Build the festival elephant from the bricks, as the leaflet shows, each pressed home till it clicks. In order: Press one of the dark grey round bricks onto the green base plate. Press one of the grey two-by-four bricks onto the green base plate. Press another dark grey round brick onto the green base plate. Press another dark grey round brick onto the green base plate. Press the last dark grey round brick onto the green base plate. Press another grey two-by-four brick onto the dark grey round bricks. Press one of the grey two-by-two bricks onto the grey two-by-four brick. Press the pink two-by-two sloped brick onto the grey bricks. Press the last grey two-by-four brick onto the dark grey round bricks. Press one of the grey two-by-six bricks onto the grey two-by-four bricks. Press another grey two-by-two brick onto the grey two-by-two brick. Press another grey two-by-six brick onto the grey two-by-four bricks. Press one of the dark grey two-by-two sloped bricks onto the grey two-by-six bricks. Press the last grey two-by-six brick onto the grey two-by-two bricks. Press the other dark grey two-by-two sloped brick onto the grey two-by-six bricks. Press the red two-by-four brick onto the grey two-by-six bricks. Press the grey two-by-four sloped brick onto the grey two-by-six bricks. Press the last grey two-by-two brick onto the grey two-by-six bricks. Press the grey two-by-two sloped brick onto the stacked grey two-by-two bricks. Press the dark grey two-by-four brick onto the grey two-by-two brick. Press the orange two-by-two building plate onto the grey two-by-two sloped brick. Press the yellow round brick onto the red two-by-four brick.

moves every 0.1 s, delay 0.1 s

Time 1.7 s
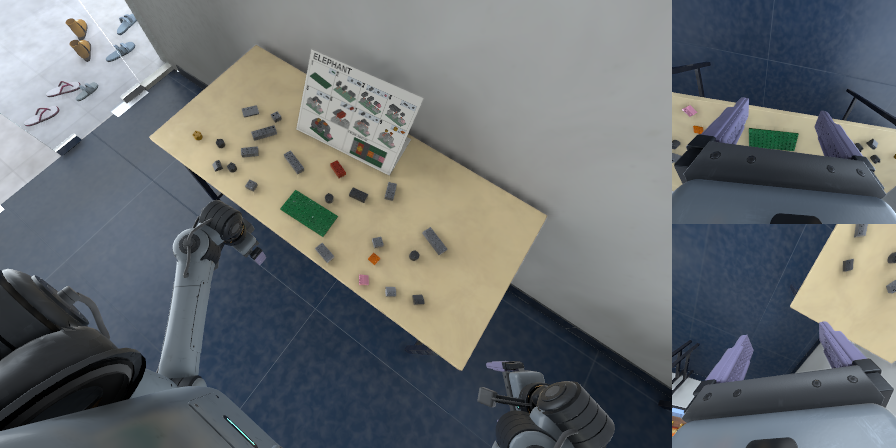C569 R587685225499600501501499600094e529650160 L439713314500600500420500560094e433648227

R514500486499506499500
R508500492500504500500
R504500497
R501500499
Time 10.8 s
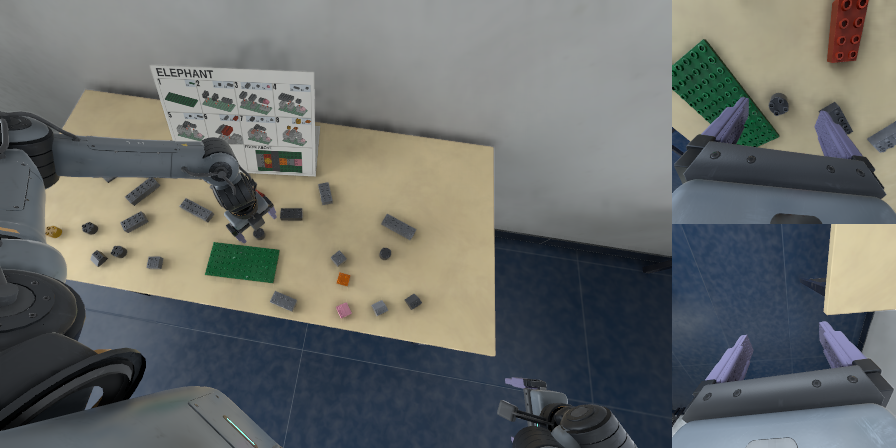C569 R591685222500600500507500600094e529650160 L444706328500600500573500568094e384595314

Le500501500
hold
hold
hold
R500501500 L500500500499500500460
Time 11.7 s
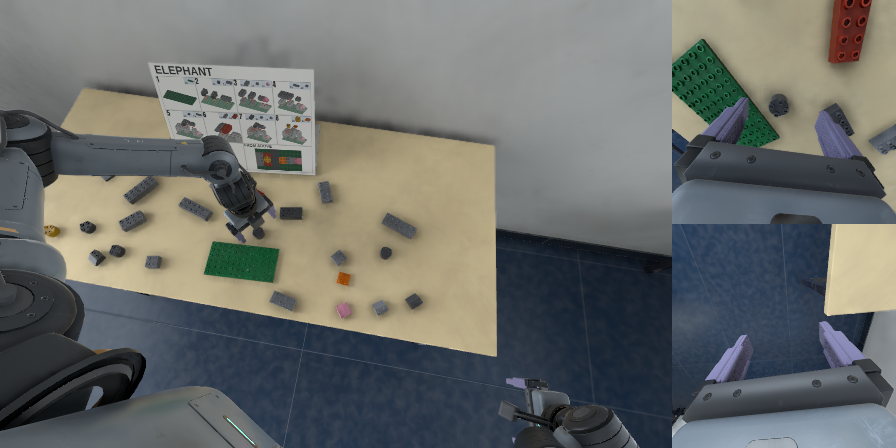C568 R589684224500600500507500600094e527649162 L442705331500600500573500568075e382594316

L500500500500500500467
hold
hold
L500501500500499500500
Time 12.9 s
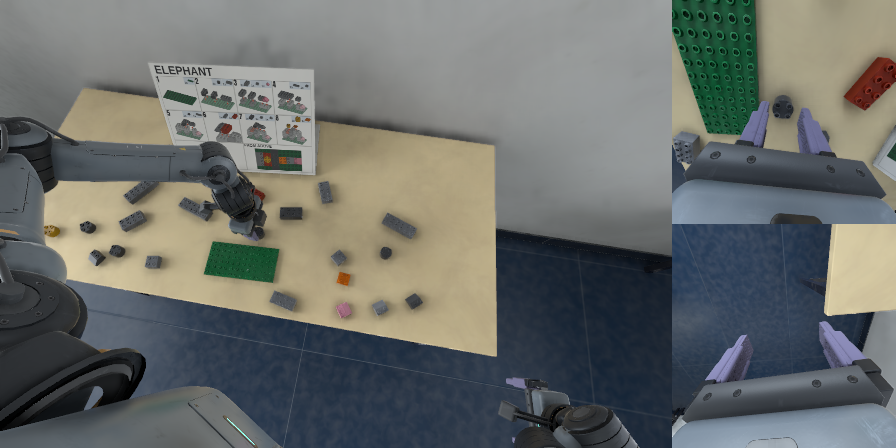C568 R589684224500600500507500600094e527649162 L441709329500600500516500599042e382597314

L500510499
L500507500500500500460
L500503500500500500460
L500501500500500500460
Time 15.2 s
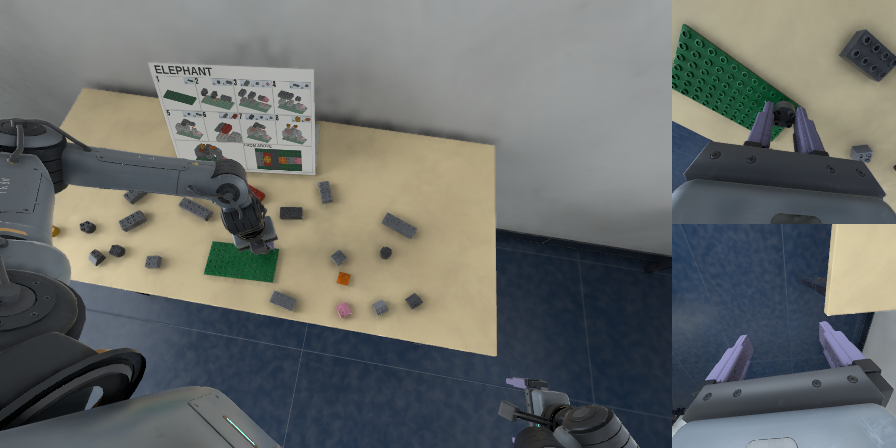C568 R589684224500600500507500600094e527649162 L450705314499600500598501518030e385598316

L508501487500527500500e507502504
L505505491500520500500
L502509494500513500500
L501509497500507499500
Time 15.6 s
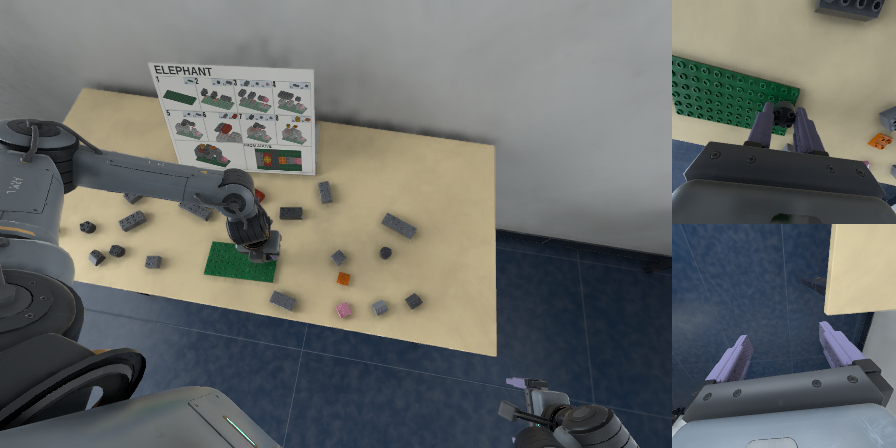C568 R589684224500600500507500600094e527649162 L452707310500600500599500490030e387600317

L500506499
L500503500
L500502500
hold
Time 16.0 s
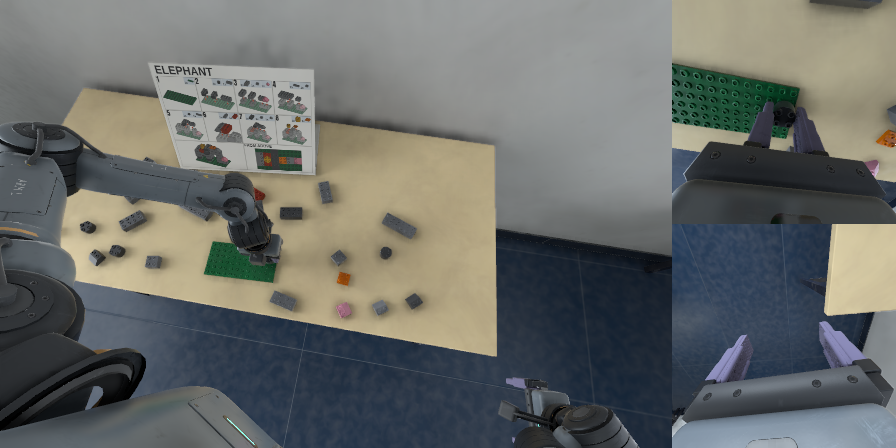C568 R589684224500600500507500600094e527649162 L452709310500600500599500489030e387601317

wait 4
L500501501
L501502501500501501500
L501503500
L500504500
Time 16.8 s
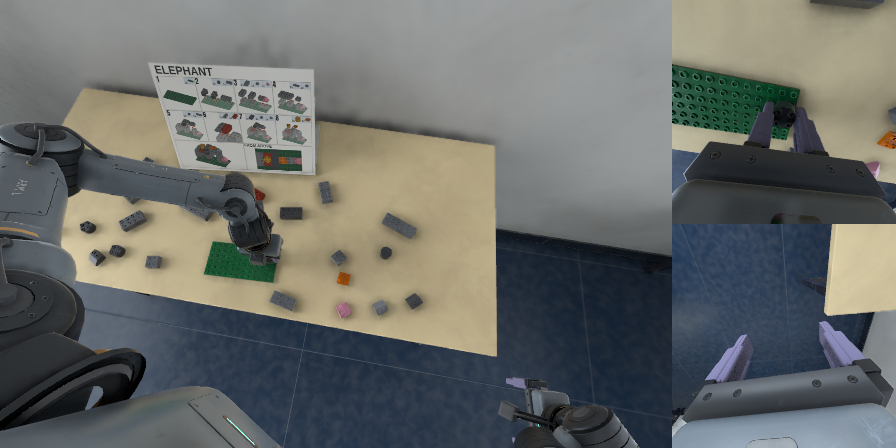C568 R589684224500600500507500600094e527649162 L452709310500600500599500489030e388601317

L500504500
L500504500
L500506499
L500507499
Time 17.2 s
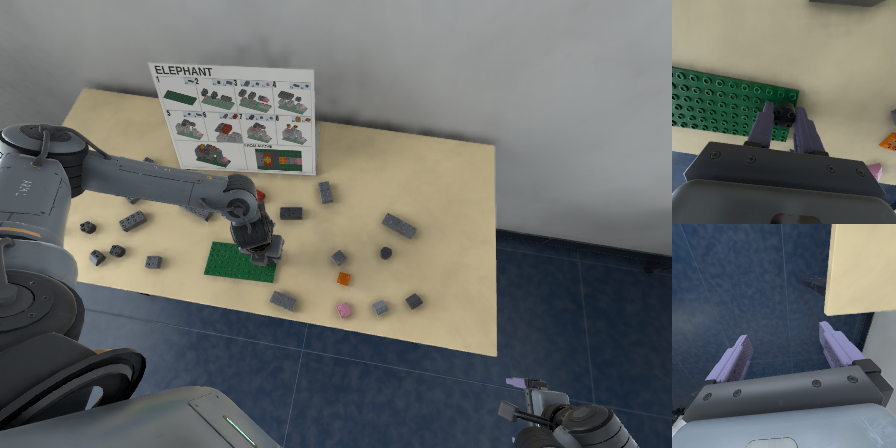C568 R589684224500600500507500600094e527649162 L452711310499600500599501488030e389602317

L500506499
hold
hold
L500503500
L500500500500500500510
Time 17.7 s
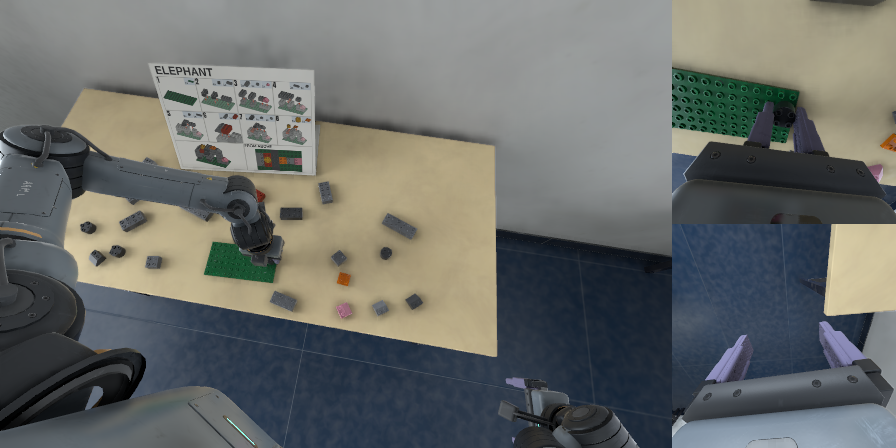C568 R589684224500600500507500600094e527649162 L452711310500600500599500488030e389602316

L500500500500500500509
hold
hold
L500498500
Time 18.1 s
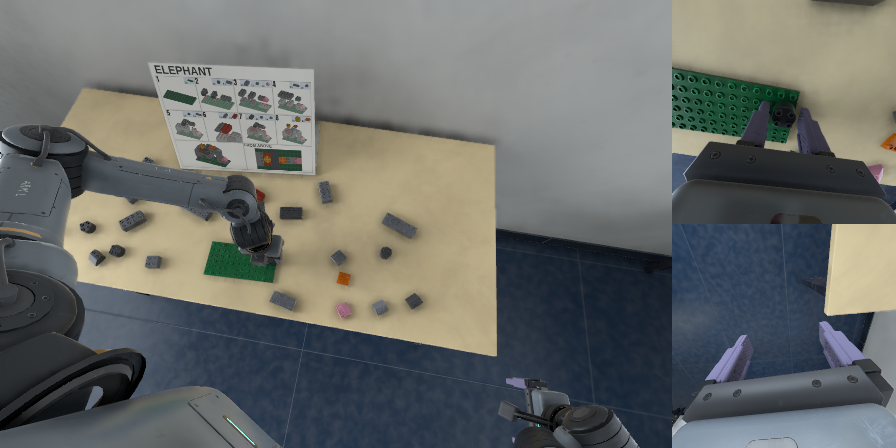C568 R589684224500600500507500600094e527649162 L452711310500600500599500488040e388602317

L500489500
L501481499500501500500
L504482492500504500500
L507488481500506500533
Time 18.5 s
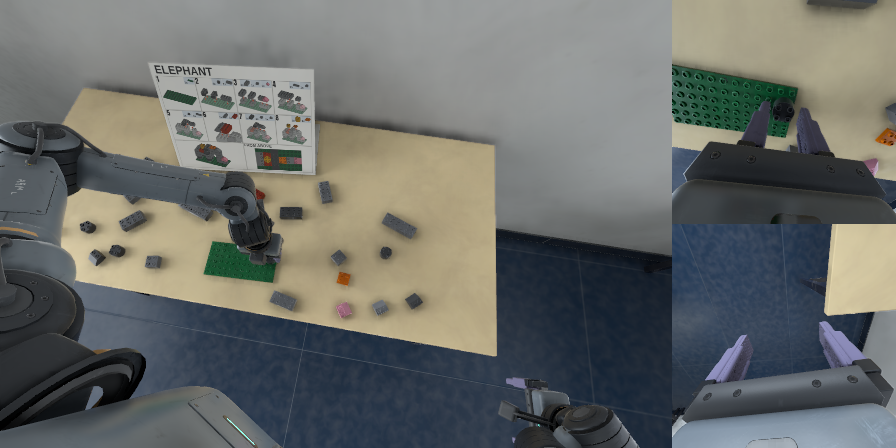C568 R589684224500600500507500600094e527649162 L452705310500600500599500487039e387600317

L513494466500508500500
L517497455500510500500
L518499452500511500500
L516501456500510500500
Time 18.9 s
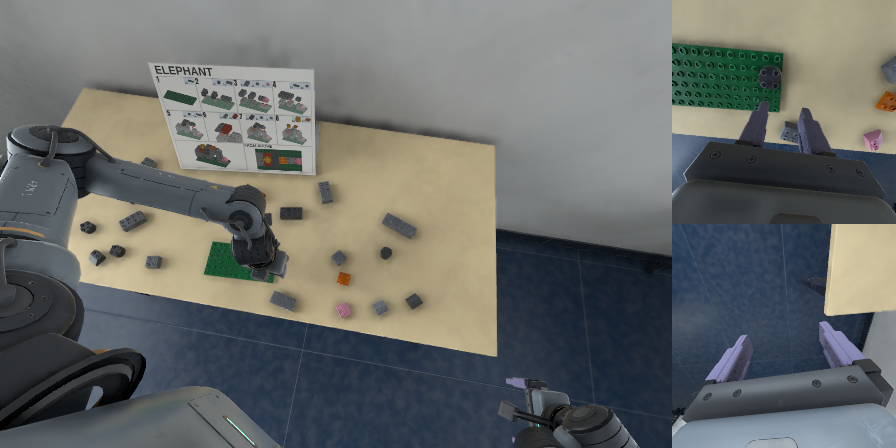C568 R589684224500600500507500600094e527649162 L460703291500600500596500472064e394607317

L512505469500508500500
L507509482500505500500
L502509492
L500508498
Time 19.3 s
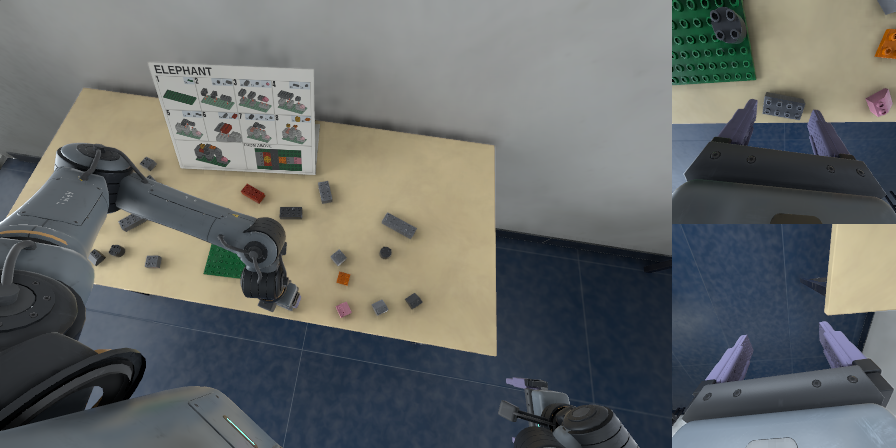C568 R589684224500600500507500600094e527649162 L463705282500600500593500464072e400613315

hold
hold
hold
L499502500
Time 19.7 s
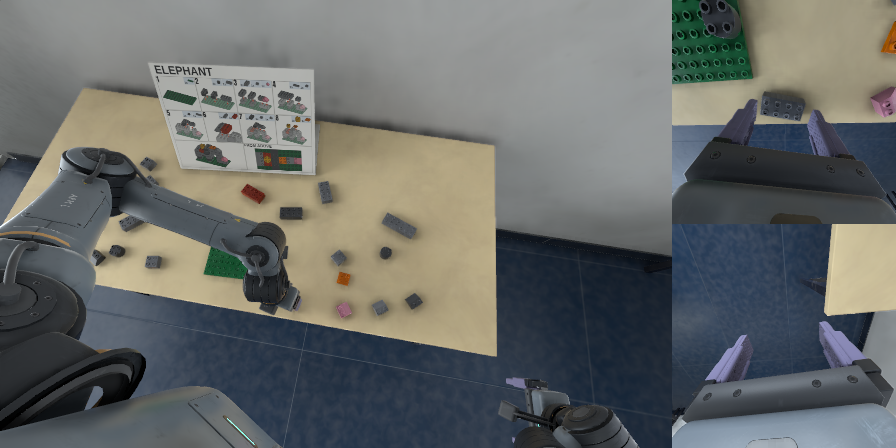C568 R589684224500600500507500600094e527649162 L463707281500600500593500464072e400614315

L498505500500501500500
L498506500
L499505500
L500504500
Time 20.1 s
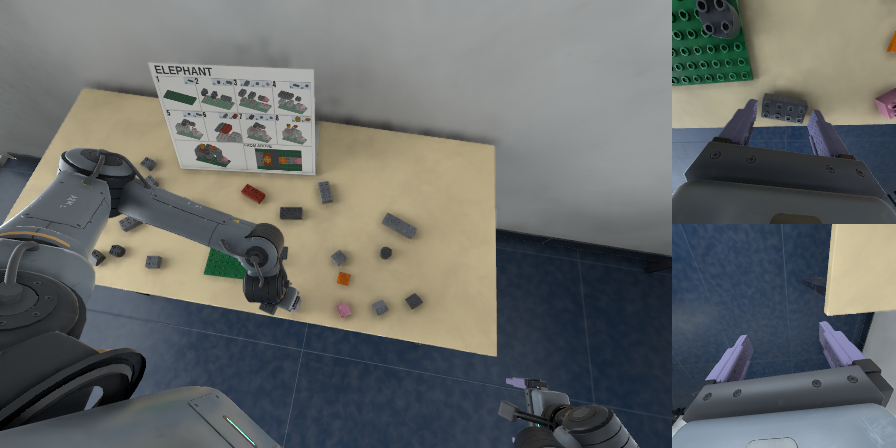C568 R589684224500600500507500600094e527649162 L462709282500600500593500463072e399614315

hold
L500501499
L500501499499500500460
L500500500499500500460
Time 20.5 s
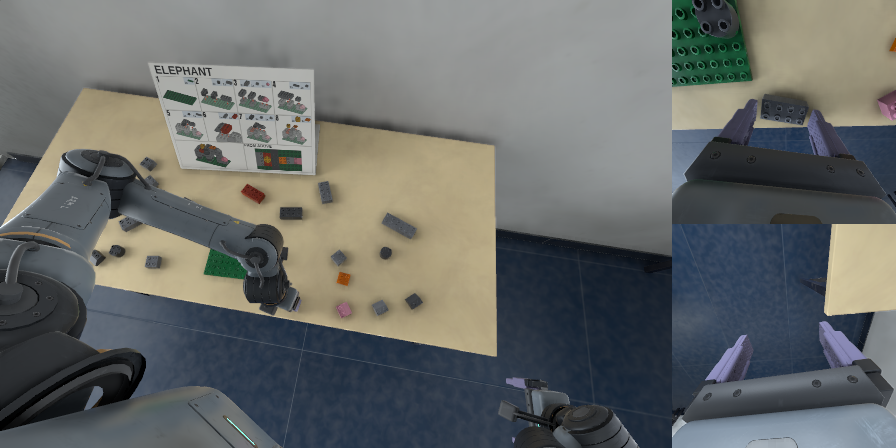C568 R589684224500600500507500600094e527649162 L462710281500600500593500463072e399614314

L500500501500500500460
hold
hold
L500500499500500500460
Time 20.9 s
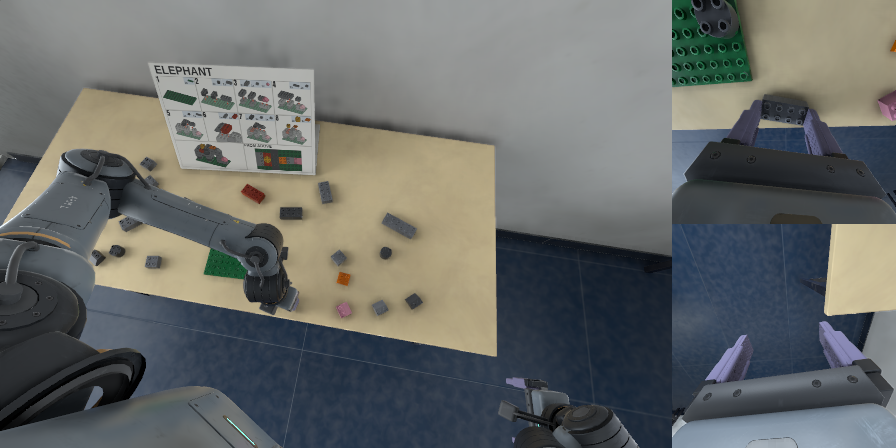C568 R589684224500600500507500600094e527649162 L462710281500600500593500463057e399614314

L500500500500500500490
L500500500500500500490
L500500500500500500490
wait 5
L499490501
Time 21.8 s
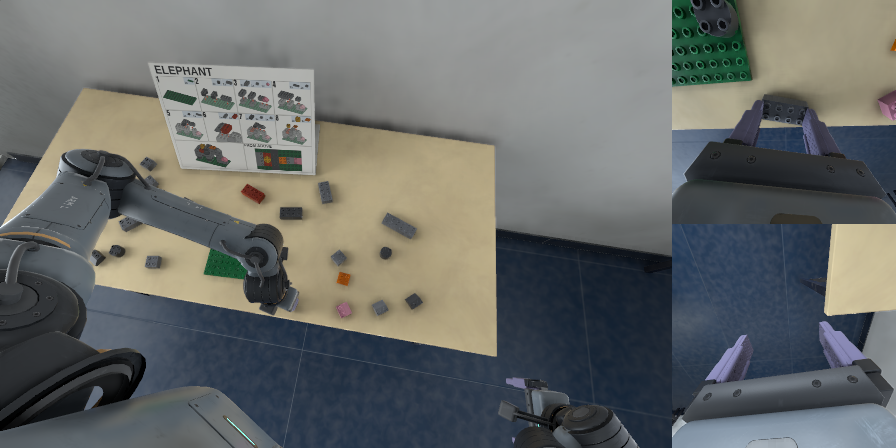C568 R589684224500600500507500600094e527649162 L462709281500600499593500463057e399614314

L496481503500498500500
L485485510500496500500
L473493517500496501500
L461496523500494501500
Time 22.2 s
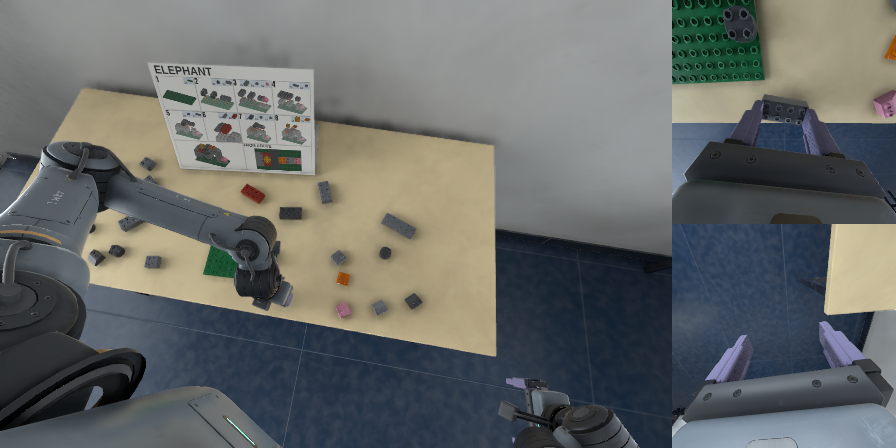C568 R589684224500600500507500600094e526649162 L456704285499600500594500467057e392608315

L454496528500493500500
L451496531500493499500
L451496531500492499500
L451496530500492500500
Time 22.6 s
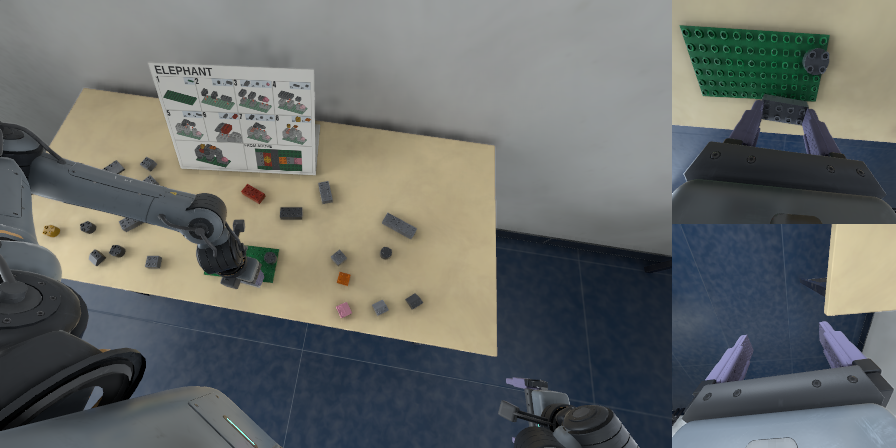C568 R589684224500600500507500600094e526649162 L432702300500600499598500480057e374589311

L453497529500493500500
L461500525501494500500
L470503519501495500500
L484507510
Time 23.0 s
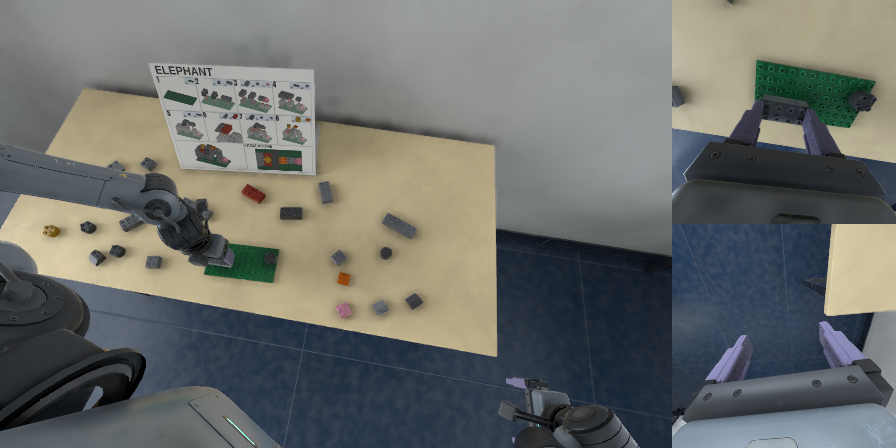C568 R589684224500600500507500600094e527649162 L417702309500600500599500488057e366576307

L494510503500499500500
L499509500
L500505499
L500502500
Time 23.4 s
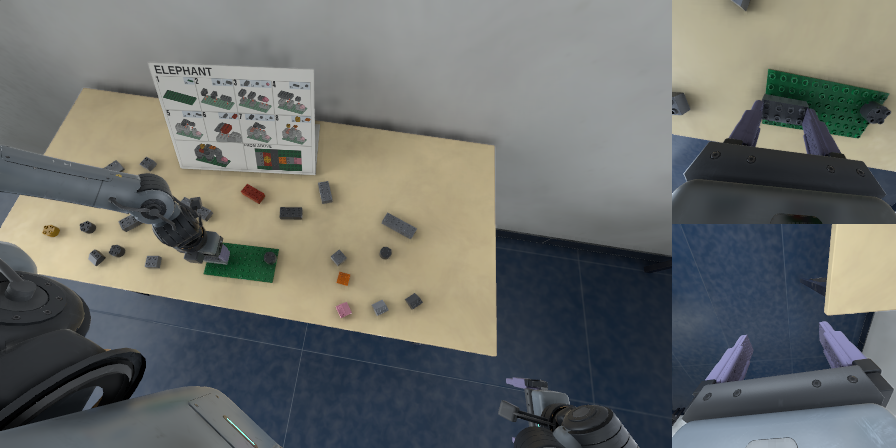C568 R589684224500600500507500600094e527649162 L416706310500600500599500489057e367578307

L500501500
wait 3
L500500501
hold
hold
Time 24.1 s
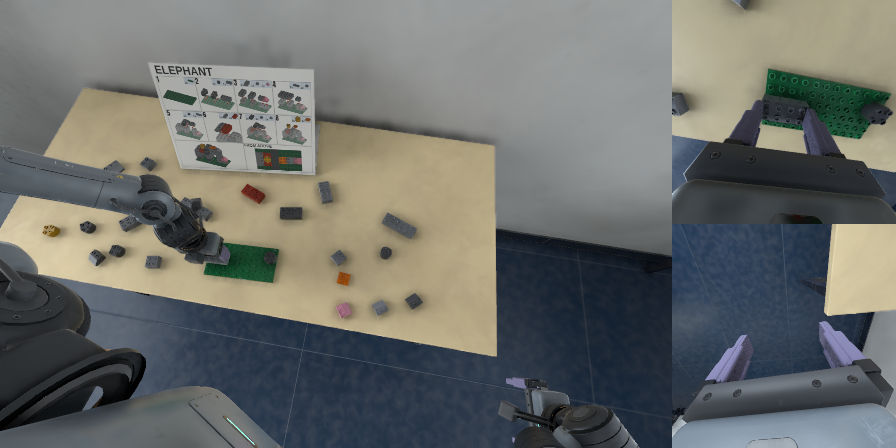C568 R589684224500600500507500600094e527649162 L416706310500600500599500489057e367578307

hold
L500502500
L500504500
L500504500
L500503500
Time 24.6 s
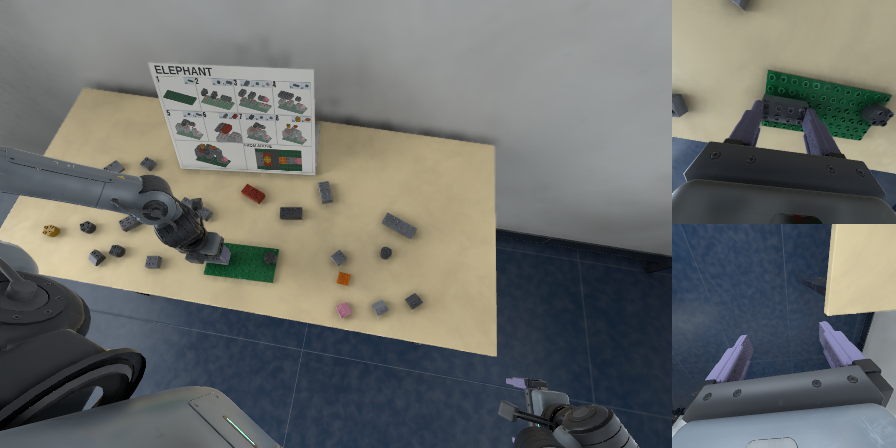C568 R589684224500600500507500600094e527649162 L416707310500600500599500489057e367579307

L500503500
L500503500
hold
hold
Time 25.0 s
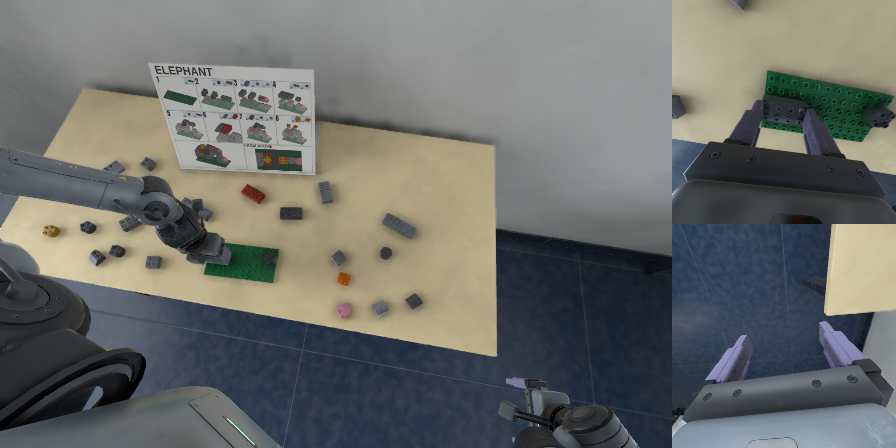C568 R589684224500600500507500600094e527649162 L416708310500600500599500489057e367579307

L500505500
L500507499
L500509499
L500510499
hold
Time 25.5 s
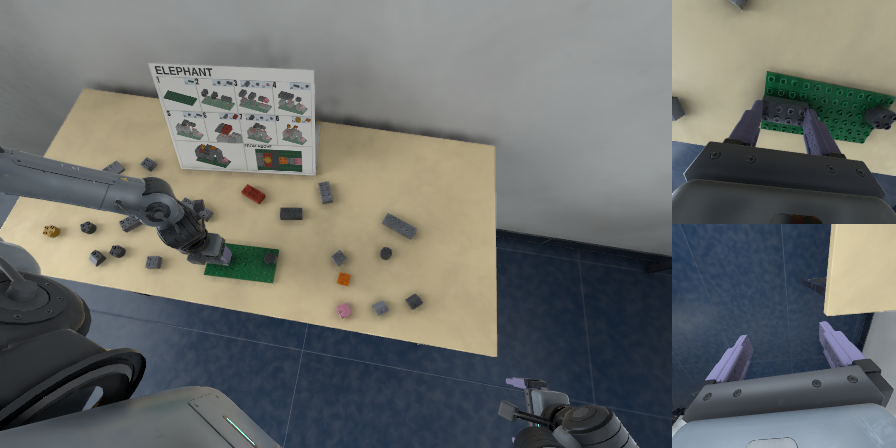C568 R589684224500600500507500600094e527649162 L416709310500600500599500488057e368581307

hold
L500503499
L500500500500499500510
L500499500500499500508
hold
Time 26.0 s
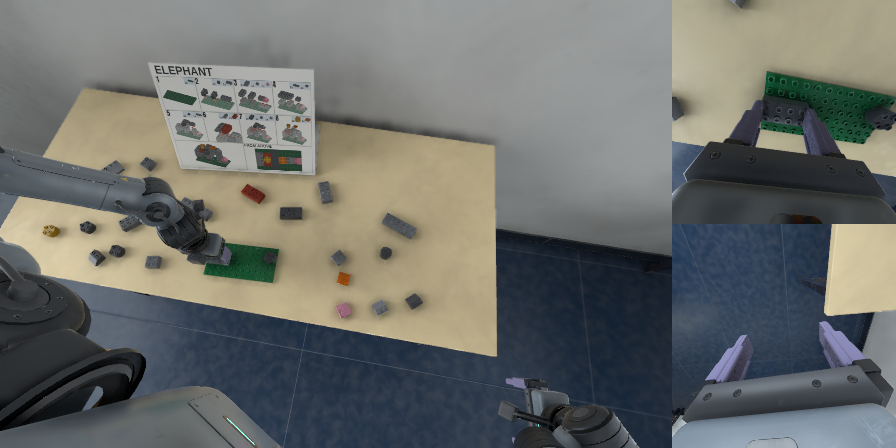C568 R589684224500600500507500600094e527649162 L416709310500600500599500489062e367580308

hold
L500498500
L498492500500501500500
L493486501
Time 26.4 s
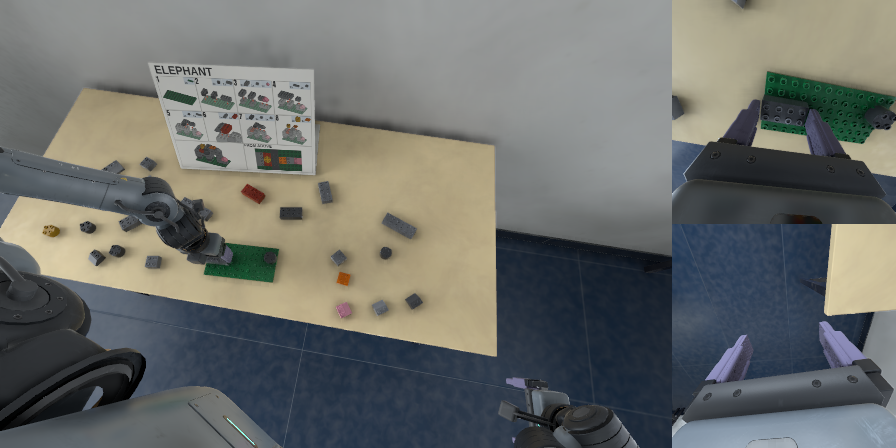C568 R589684224500600500507500600094e527649162 L415707310500600500599500489065e367579307

L480488502500501500500
L467494502500502500500
L455498502500503500500
L448499503500503500482
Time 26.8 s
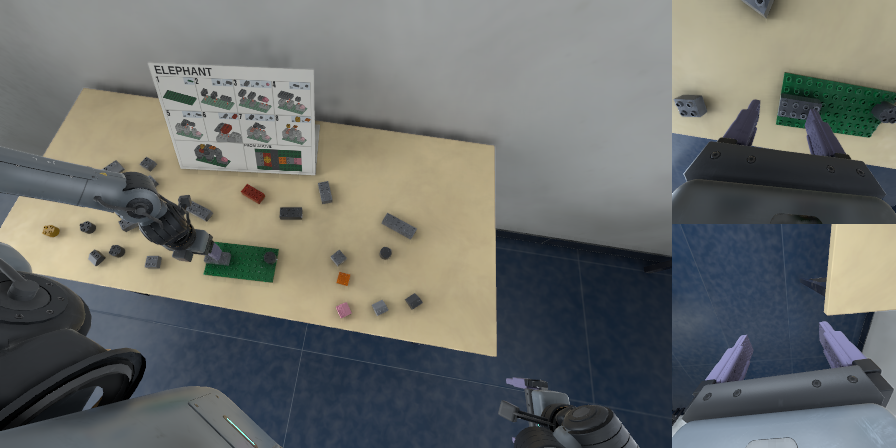C568 R589684224500600500507500600094e526649162 L402704311500600500599500486065e363569304

L444499503500503500500
L444499504500504500500e492482489
L445499504500504500500e495486492
L446498504500503500500e498488496
